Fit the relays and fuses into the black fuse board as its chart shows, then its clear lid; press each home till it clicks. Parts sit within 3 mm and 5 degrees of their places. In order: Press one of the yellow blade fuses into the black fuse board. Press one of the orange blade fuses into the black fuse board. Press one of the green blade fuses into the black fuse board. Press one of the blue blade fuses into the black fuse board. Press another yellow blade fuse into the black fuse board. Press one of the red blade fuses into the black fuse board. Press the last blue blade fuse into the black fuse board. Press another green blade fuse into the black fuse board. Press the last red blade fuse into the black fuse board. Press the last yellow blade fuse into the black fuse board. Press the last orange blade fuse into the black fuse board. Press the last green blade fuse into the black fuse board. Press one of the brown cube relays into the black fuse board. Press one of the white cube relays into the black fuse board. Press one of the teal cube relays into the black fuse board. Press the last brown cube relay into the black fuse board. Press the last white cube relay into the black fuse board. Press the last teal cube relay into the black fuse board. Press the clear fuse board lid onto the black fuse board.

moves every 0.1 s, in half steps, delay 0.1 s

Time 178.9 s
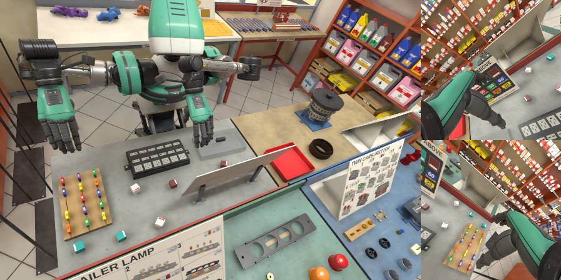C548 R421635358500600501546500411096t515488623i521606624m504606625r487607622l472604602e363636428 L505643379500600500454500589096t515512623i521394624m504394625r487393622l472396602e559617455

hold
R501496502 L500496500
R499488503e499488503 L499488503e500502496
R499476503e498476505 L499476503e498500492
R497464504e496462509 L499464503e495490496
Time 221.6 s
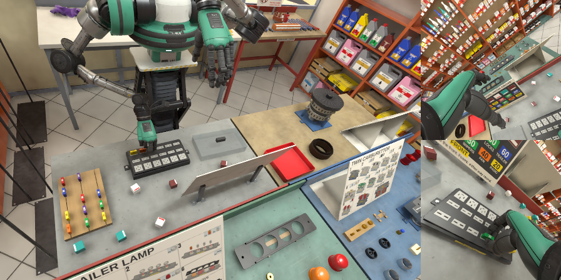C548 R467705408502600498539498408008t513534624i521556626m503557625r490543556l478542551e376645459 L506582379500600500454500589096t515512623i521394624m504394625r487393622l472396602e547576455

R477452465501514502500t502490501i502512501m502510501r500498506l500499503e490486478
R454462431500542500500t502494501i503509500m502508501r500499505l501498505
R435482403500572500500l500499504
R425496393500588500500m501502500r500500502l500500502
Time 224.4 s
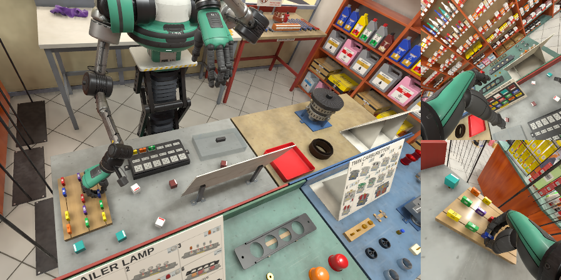C548 R427711351500600500411500455007t515535625i524557626m506556626r490540566l478539560e409653437 L505582379500600500454500589096t515512623i521394624m504394625r487393622l472396602e547576455

Rt501507498i499498499m500496498
R500496500t501515496i499497498m500493497r500500497l501501498
R500488500t502519494i498495497m500492496
R500464500i498493497r500500497l501501497
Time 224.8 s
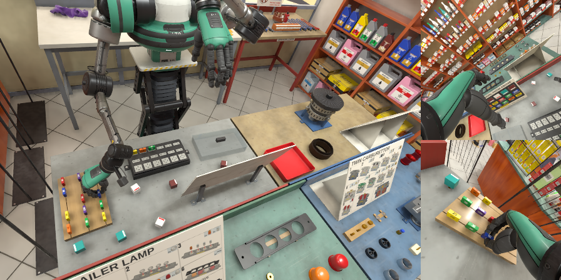C548 R427710351500600500411500455005t515535624i524556626m506555625r490540565l478539559e409653437 L505582379500600500454500589096t515512623i521394624m504394625r487393622l472396602e547576455

R505440504500498500500i498492497m499492496r500500497
R518422522500486500500l500500498
R536422546500468500500r500500497l500500498e458504527
R557448574500446500500e442506545
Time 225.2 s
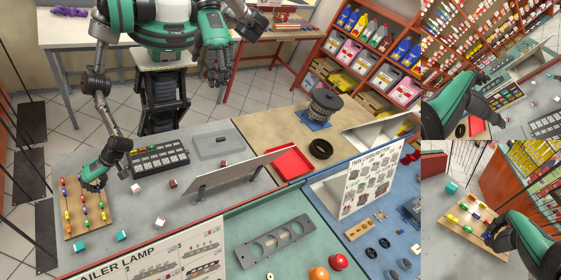C548 R429700352500600500412500452004t515536624i523556625m507555625r490540561l479540556e407653438 L505582379500600500454500589096t515512623i521394624m504394625r487393622l472396602e547576455

R571478591500430500500r500501497l500501498e437504556
R577496602502424499500e438498558
R580500603502422499500t501516494r500501498l500501498e440490548
R581502602502422499500e443484537
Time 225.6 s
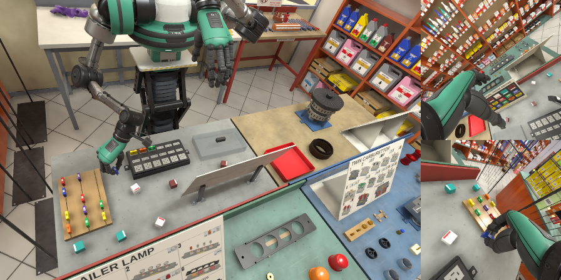C548 R444692372500600500447500415004t515536624i523556625m506555625r490541558l478541553e391653451 L505582380500600500454500589096t515512623i521394624m504394625r487393622l472396602e547576455

R580502603502422499500e448482526
R580502603502422499500r500501499l500501498e454478516
R580502603502422499500
R578500599502424499500
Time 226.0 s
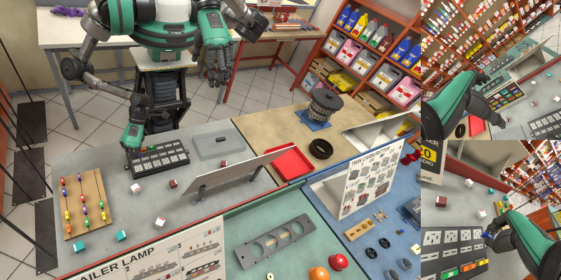C548 R460693393499600500500500400004t515537624i523556625m506555625r490542557l478542551e382649455 L505582379500600500454500589096t515512623i521394624m504394625r487393622l472396602e547576455

R574506596502430499500
R563520580501448497500
R547534559501470497500
R527540533502486499500
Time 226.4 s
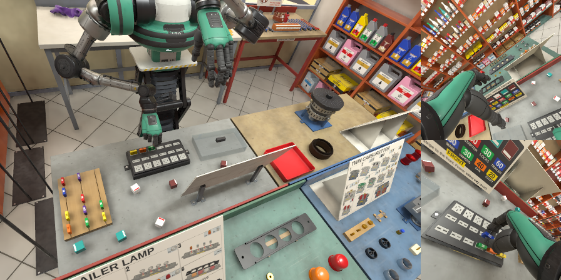C548 R473694409499600499539500408004t515537624i523556625m506555625r490542556l478542550e381648455 L505582380500600500454500589096t515512623i521394624m504394625r487393622l472396602e547576455

R509536513
R502522504
hold
hold
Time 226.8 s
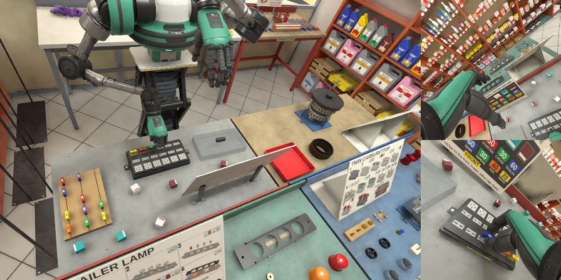C548 R477701413499600500545500410004t515537624i523556625m506555625r490542556l478542550e382649457 L505582379500600500454500589096t515512623i521394624m504394625r487393622l472396602e547576455

hold
R496500500497496499500t500515495m499491496r499501499
R494504501495492498500
R496506500
R497510499
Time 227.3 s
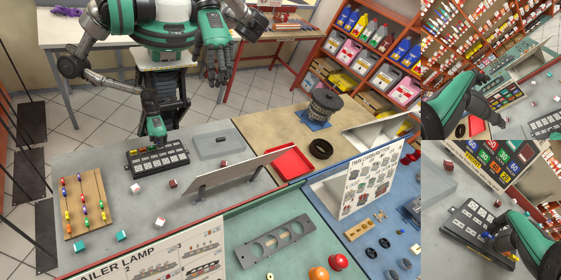C548 R476701413500600498547498412004t515536624i523556625m506555625r490543556l478542550e381648457 L506582379500600500454500589096t515512623i521394624m504394625r487393622l472396602e547576455

R500512500
R500514500
R500510500
hold
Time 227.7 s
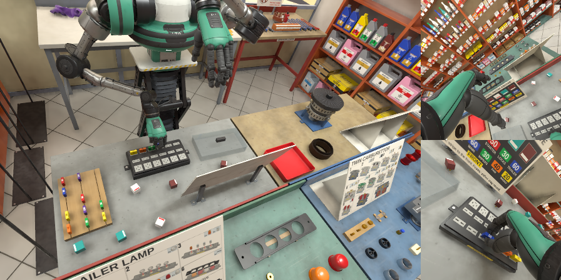C548 R476704413500600498548498412004t515536624i523556625m506555625r489543556l478542550e381648457 L505582379500600500454500589096t515512623i521394624m504394625r487393622l472396602e547576455

R498504501500498500500
hold
R500502500500500500500
R500504500t501519493i499491497m499490495l501499501
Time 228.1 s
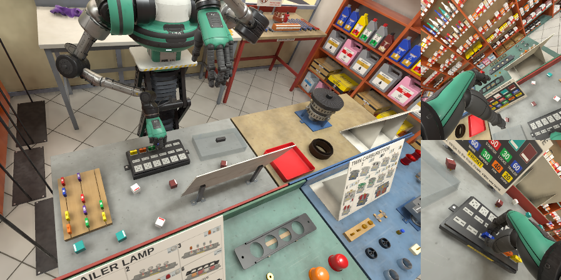C548 R476704413501600498548497413004t515536624i523556625m506555625r489543556l478542550e380648457 L505582380500600500454500589096t515512623i521394624m504394625r487393622l472396602e547576455

R500506500t503530486i498486494m499485491r500500501
R498510501t504534483i497484493m499483490
R498516501t504535483
R498522501r500500499
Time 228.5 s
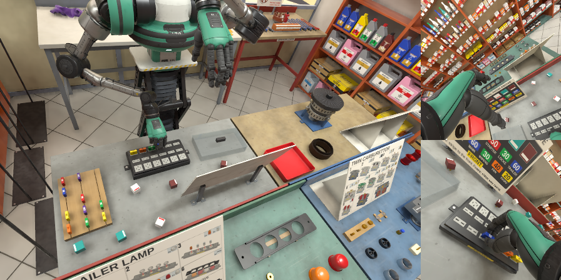C548 R476704413501600497548497412003t515537624i524555625m505554625r490543557l478541551e381648458 L505582380500600500454500589096t515512623i521394624m504394625r487393622l472396602e547576455

R499524503
R499526503
hold
R498518501t505535482i496483492l500501500
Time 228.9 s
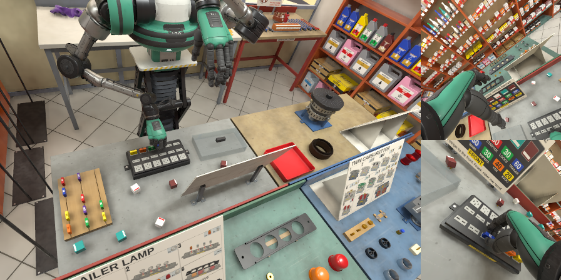C548 R476706413501600497548497412003t515537624i524555625m506554625r490543556l478541551e381649458 L505582380500600500454500589096t515512623i521394624m504394625r487393622l472396602e547576455

hold
hold
R498510501t502519493i500491497m500491496
R497504499t501500500i501500500m500499500l500499500
R498502501t500499500i501501500m500501500e496496493
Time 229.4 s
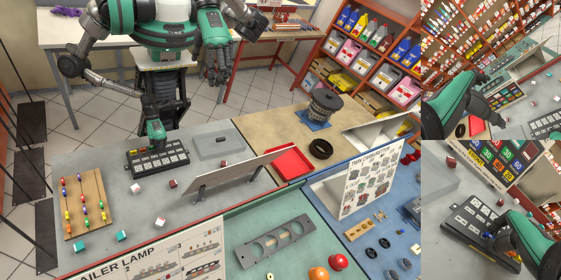C548 R476706413501600497548497412003t514537624i522556625m506555625r490543556l478542551e381649458 L505582380500600500454500589096t515512623i521394624m504394625r487393622l472396602e547576455

R498498501t500499500i500501500
R498490501503500501500t500499500i500502500m500502500
R498478496505500502500t500498500i500502500
R490460485505502502500t500492499i500509499m500509499r500499504l501499503
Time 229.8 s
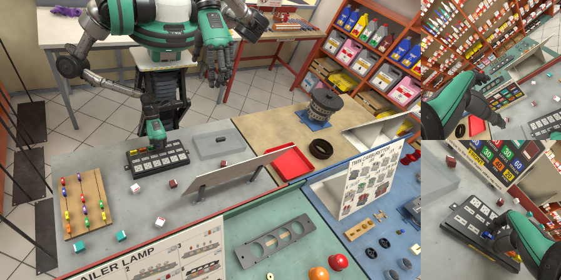C548 R476706413500600498548498412008t515535624i523558626m506557626r490543556l478541551e381648457 L506582379500600500454500589096t515512623i521394624m504394625r487393622l472396602e547576455

R477448469503508501500t500490500i500510500m500511500
R452460440500522500500t500493500r500497504l501498504
R432482411500540500500i501503500r500499505l501499505
R420496397500554500500
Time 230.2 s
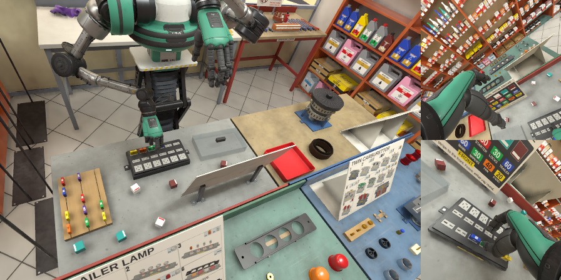C548 R471697407500600500542500409027t515526624i523568625m506568625r490541560l478540554e378645454 L505582380500600500454500589096t515512623i521394624m504394625r487393622l472396602e547576455

R418500397500560500500r500501503e506504494
R418500397498564501500r500500502l500500502e515510490
R419500396499566503500e526516486
R419500396499566503500e535518481
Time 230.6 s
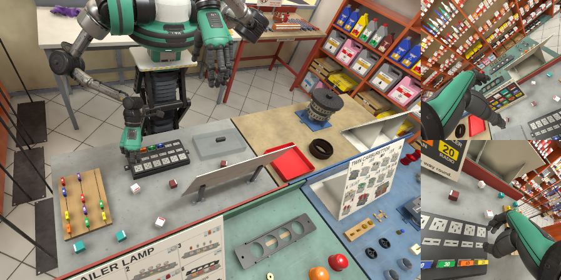C548 R454697385501600501502501400028t515525624i524568625m506568625r490541565l479539559e378645452 L505582379500600500454500589096t515512623i521394624m504394625r487393622l472396602e547576455

R420500397498564501500r500500501e542516473
R419500398498564501500e546514464
R418498397498566501500e552510454
R419500396499566503500e559504441
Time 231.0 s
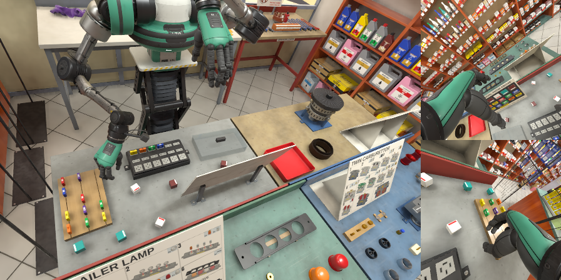C548 R437697364501600501457501410028t515525624i524568625m506569625r490540566l478539559e386648447 L505582380500600500454500589096t515512623i521394624m504394625r487393622l472396602e547576455

R420500397499564503500
R420500397499560503500
R424500400498554501500
R434506415498540501500
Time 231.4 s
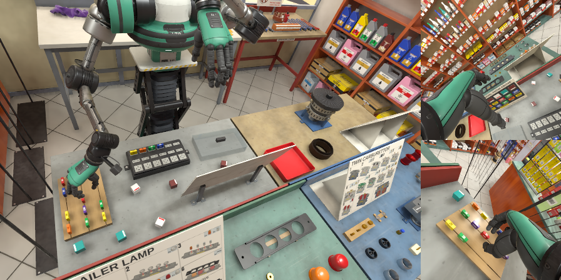C548 R420697343500600501422501438028t515525624i524568625m506569625r490541566l478539560e398647434 L505582379500600500454500589096t515512623i521394624m504394625r487393622l472396602e547576455

R447514431499522503500
R468524458499510503500
R485526481
R495520496
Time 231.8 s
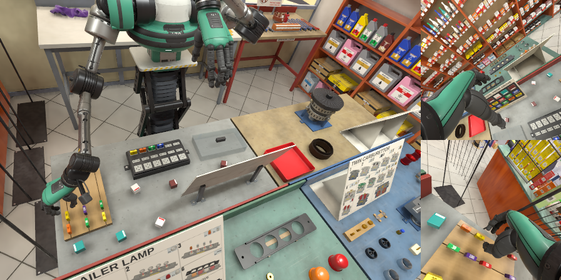C548 R409700328501600502411501455028t515525624i524568625m506569625r490541566l478539560e407641421 L505582379500600500454500589096t515512623i521394624m504394625r487393622l472396602e547576455

hold
hold
hold
R502512499t500502500i500498500m500497500
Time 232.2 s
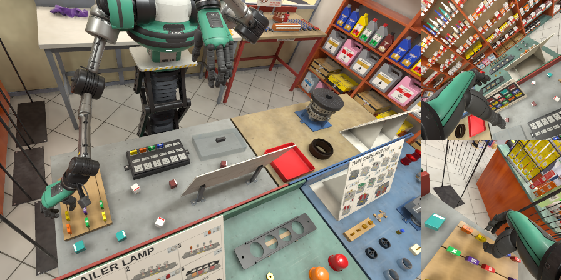C548 R408703328500600501411500455028t515525624i524568625m506569625r490541566l478539560e408640421 L505582380500600500454500589096t515512623i521394624m504394625r487393622l472396602e547576455

R503524496500502500500t500505500i500496500m500495500
R503532496m500495500
R501530497t500504500i500496500m500495500
R500522500t500504500i500496500m500495500
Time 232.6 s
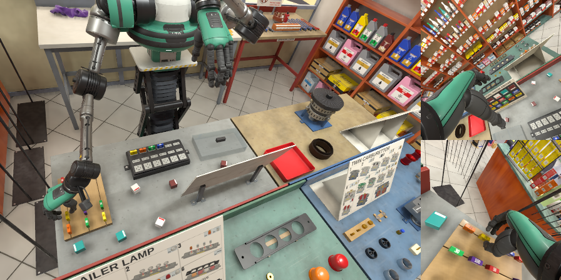C548 R408707327500600501410500456021t515529624i524565625m506564626r490541566l478539560e411640420 L505582379500600500454500589096t515512623i521394624m504394625r487393622l472396602e547576455

R501514502i500496500m500494500
R500506500t500504500i500496500m500494500
R500502500t500504500i500496500m500494500
Rt500504500i500496500m500494499
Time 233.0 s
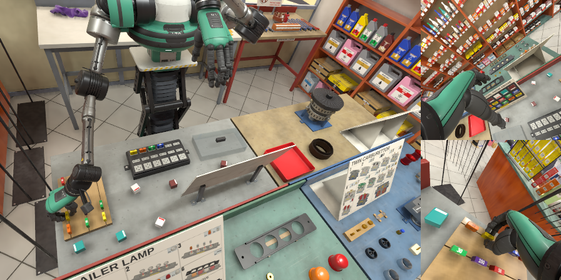C548 R408711327500600501410500456011t515533624i524560625m506557626r490541566l478539560e413639419 L505582379500600500454500589096t515512623i521394624m504394625r487393622l472396602e547576455

Rt500499500i500495500m500499499
Ri500495500
Ri500495500
R500496500t500507498i499500499m500497499
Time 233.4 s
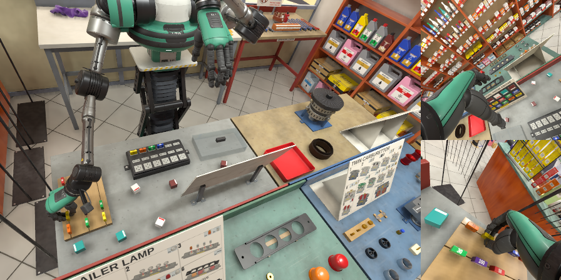C548 R408711327500600501410500456008t515533625i524555626m506555625r490541566l478539560e413639419 L505582379500600500454500589096t515512623i521394624m504394625r487393622l472396602e547576455

R500486500t501514496i498498498m500494498r500500498l500500498
R500460500t502518494i498495497m499492497r500500497l501500497
R505432504500498500500i498493497m499492496r500500497
R525420530500490500500t501515495i499492497r500500497l501501497
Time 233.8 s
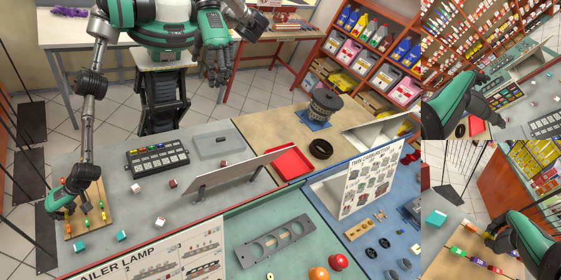C548 R408707327500600501410500456004t515536624i523556625m506555626r490540564l479539558e411640420 L505582379500600500454500589096t515512623i521394624m504394625r487393622l472396602e547576455

R547424559500478500500r500500497e441530552
R570452585500462500500m500492496r500500497l500500498e437534568
R583482601502450499500r500500497l500500498e441530572
R591500608502444499500
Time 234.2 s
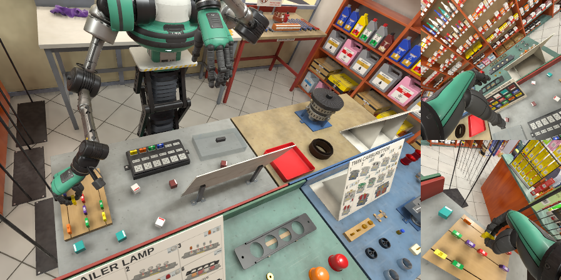C548 R419693340500600499421499439004t515536624i524555625m507554625r490540560l479540554e397647433 L505582379500600500454500589096t515512623i521394624m504394625r487393622l472396602e547576455

R591502608502442499500r500501497l500501498
R591502606502440499500
R591502608502440499500e457500548
R591500608502440499500i498493498m498491496r500501499l500501499e463496538
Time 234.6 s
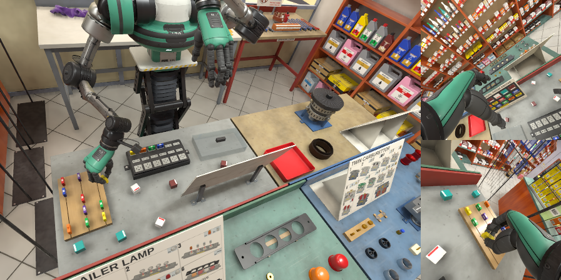C548 R436693359500600499447499415004t515536624i524555625m507554625r490541557l478541552e390649444 L505582380500600500454500589096t515512623i521394624m504394625r487393622l472396602e547576455

R591500608502440499500e470494529
R591502608502440499500e478496523
R591502608502440499500r500501499e484496517
R591502608502442499500e492500511
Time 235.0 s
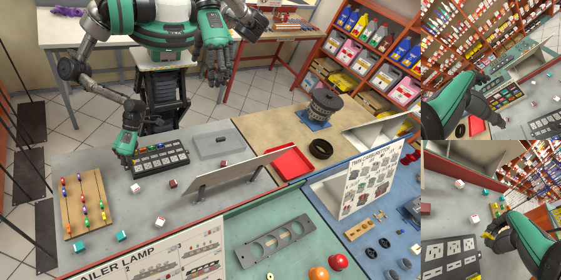C548 R454693381500600499487499401004t515536624i524555625m506554625r490542557l478542551e384648450 L505582380500600500454500589096t515512623i521394624m504394625r487393622l472396602e547576455

R591500608502442499500
R591500608502444499500
R587502603502448499500
R575516589502462499500
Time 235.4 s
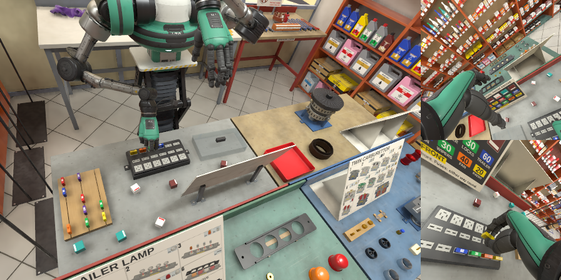C548 R473693403499600500527500404004t515536624i524555625m506554625r490543556l478542551e384649452 L505582379500600500454500589096t515512623i521394624m504394625r487393622l472396602e547576455

R557532569502478499500
R535540540
R514540518
R502526504
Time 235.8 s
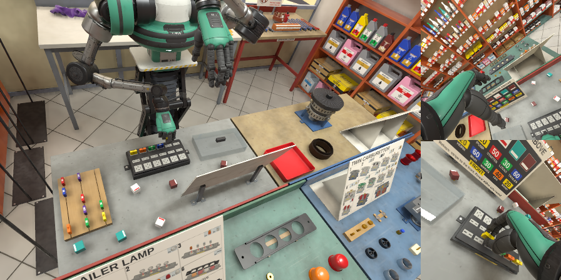C548 R485698417499600500544500410004t515536624i524555625m506554625r490543556l478542551e390653456 L506582380500600500454500589096t515512623i521394624m504394625r487393622l472396602e547576455

hold
hold
hold
R498500501495494498500t501514496m500491495
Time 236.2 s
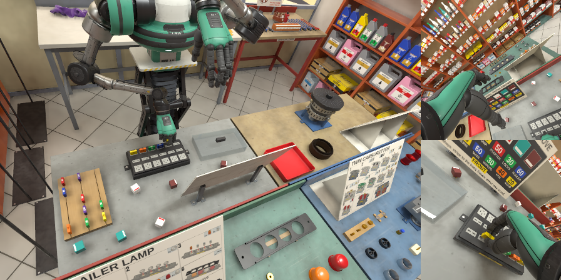C548 R485701418500600501544501410004t515536624i524555625m506554625r490543556l478542551e390653456 L505582379500600500454500589096t515512623i521394624m504394625r487393622l472396602e547576455

R496502500491490500500
R496506500493492499500
R497508499
R500512500
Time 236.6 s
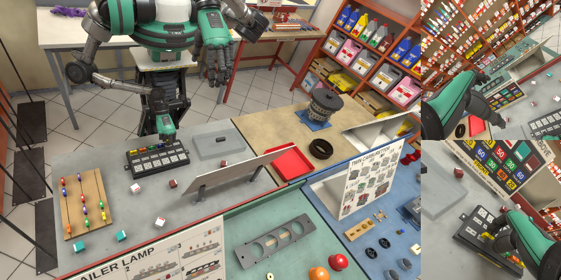C548 R485702417500600496548497413004t515535624i524555625m506554625r490543556l478542551e388652456 L505582380500600500454500589096t515512623i521394624m504394625r487393622l472396602e547576455

R501514502
R501510502e502498495
R500504500
hold
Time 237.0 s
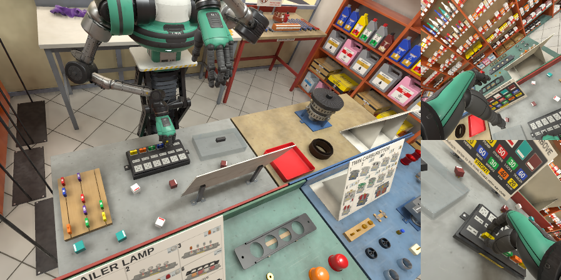C548 R485704418501600496549496413004t515535624i523555625m506554625r490543556l478542551e388652456 L505582380500600500454500589096t515512623i521394624m504394625r487393622l472396602e547576455

hold
R500506500t502524490i498489495m499488493r499500500
R500510500t503534484i497484493m498483490
R500516500t503534483i496484492
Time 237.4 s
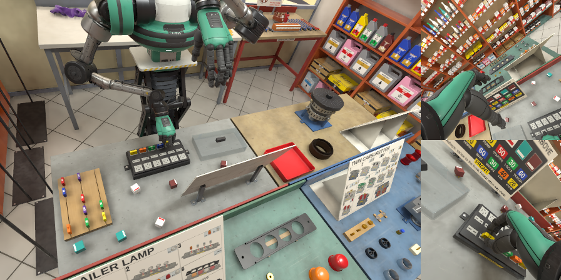C548 R485704417501600496549496413004t515535624i524554625m507553625r490543556l478542551e388652456 L505582380500600500454500589096t515512623i521394624m504394625r487393622l472396602e547576455

R501520502t503534483m497482490
R501522502
R498524501i499483492r500501500
R498522501501500502500
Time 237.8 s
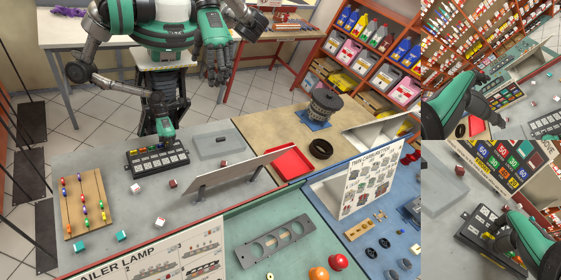C548 R485706417501600496549496413002t514536624i520554625m507553625r489543556l478542551e388652456 L505582380500600500454500589096t515512623i521394624m504394625r487393622l472396602e547576455

hold
Rt506535483m498484491
hold
Rt504527488i502486494m499487493
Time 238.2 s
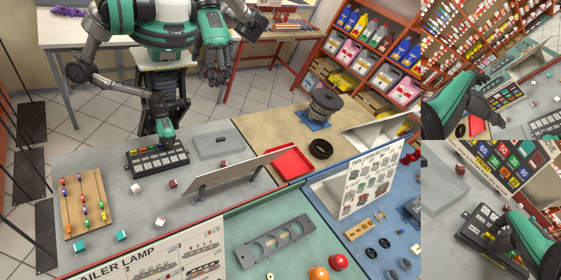C548 R485707417501600496549496413002t514536624i518554624m506553625r490543556l478542551e388652456 L505582380500600500454500589096t515512623i521394624m504394625r487393622l472396602e547576455

R498508501t501509497i501495498m501495498
R498502501t500499500i499500500m501500500
R499498503t499499500i498501500m499501500
R498494501t500498500i498502500m499501500
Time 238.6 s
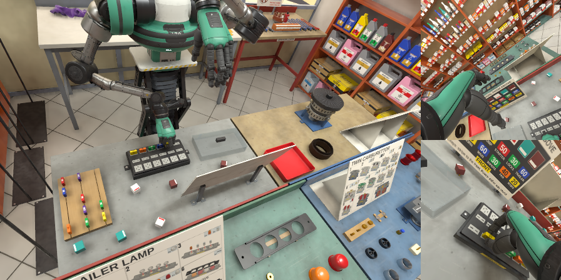C548 R485707417500600496549496413005t514535624i519555625m507554625r490543556l478542551e388652456 L505582380500600500454500589096t515512623i521394624m504394625r487393622l472396602e547576455

R498488501504500500500t500498500i499502500m500502500
R496478497509500500500t500495500i500506500m500507500r500499502l500499501
R485460490507502501500t501491500i501512500m500512499r500498503
R468448478503508501500t501493500i502510500m500511500r501497504l501498505
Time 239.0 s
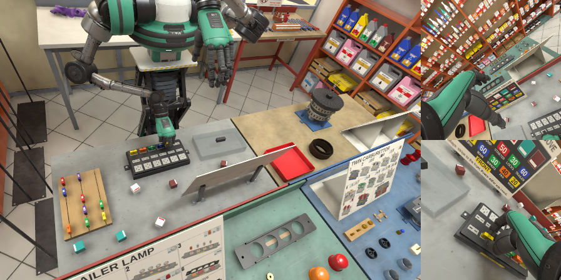C548 R485704417500600499549499413012t514531624i518558625m507558625r490543557l478541551e388652455 L506582380500600500454500589096t515512623i521394624m504394625r487393622l472396602e547576455

R434460458500524500500i504506500r500499505l501499504
R405482442500540500500
R389496432500552500500i503501500r500500504l500500502e449466507
R386500432500560500500r500500502e462472509
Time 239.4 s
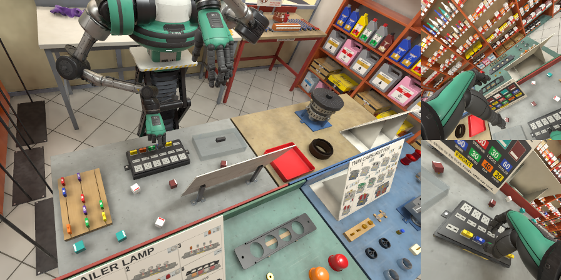C548 R472697410500600500534500406029t515525624i522568625m507569625r490541562l478540556e380647455 L506582379499600500454500589096t515512623i521394624m504394625r487393622l472396602e547576455

R385500430501564502500r500500502l500500502e473480512
R385500430499566503500r500500502e482488514
R387500429499566503500l501500502e490494510
R388502431499566503500e498500508
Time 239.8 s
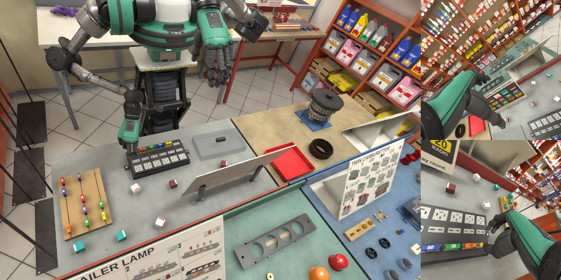C548 R449697395501600501491501400029t515524624i524569625m507569625r490541565l478540558e373642457 L505582380500600500454500589096t515512623i521394624m504394625r487393622l472396602e547576455

R386502432499566503500e505504504
R385500430499566503500e511508499
R385500430500566500500e516512492
R386500432500566500500e520514482
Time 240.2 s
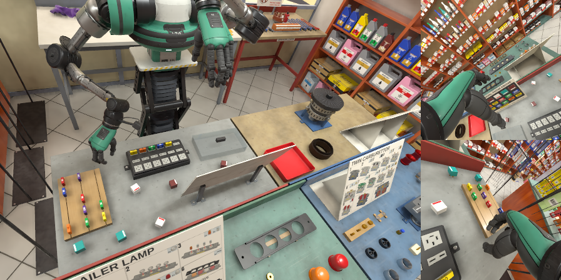C548 R426697381500600501447501415029t515524624i524569625m507569625r490541566l479539559e373642458 L505582380500600500454500589096t515512623i521394624m504394625r487393622l472396602e547576455

R387502433499562503500e522512473
R393502435499556503500e522508465
R405508442499540503500
R423516453499524503500
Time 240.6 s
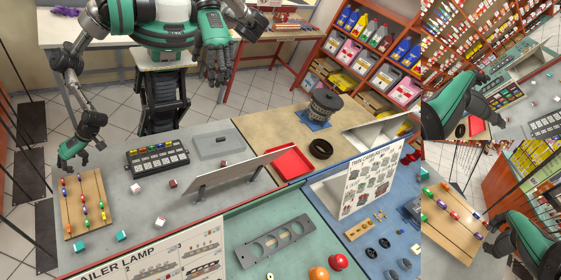C548 R403697367501600501416501445029t515524624i524569625m507569625r490541566l479539559e377644453 L505582379500600500454500589096t515512623i521394624m504394625r487393622l472396602e547576455

R454526473
R480530488
R496520497500500500500
R500508500
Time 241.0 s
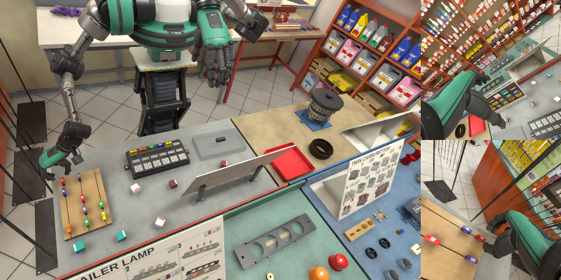C548 R392702360500600501411500454029t515524624i524569625m507569625r490541566l479539559e379645450 L505582379500600500454500589096t515512623i521394624m504394625r487393622l472396602e547576455

hold
hold
R502510499t500502500i500498500m500497500
R503522496t500504500i500496500m500495500
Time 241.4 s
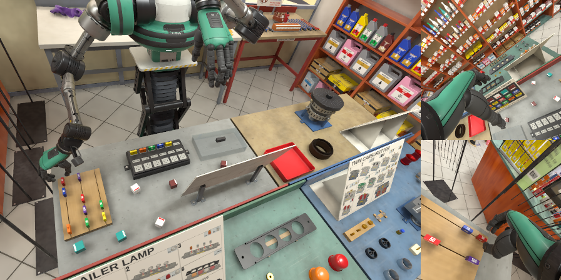C548 R392703360500600501411500455029t515524624i524569625m507569625r490541566l479539559e379645450 L505582379500600500454500589096t515512623i521394624m504394625r487393622l472396602e547576455

R501530497500502500500t500504500m500495500
R500532500t500504500i500496500m500495500
R500524500t500503500i500496500m500495500
R500514500t500503500i500496500m500495500
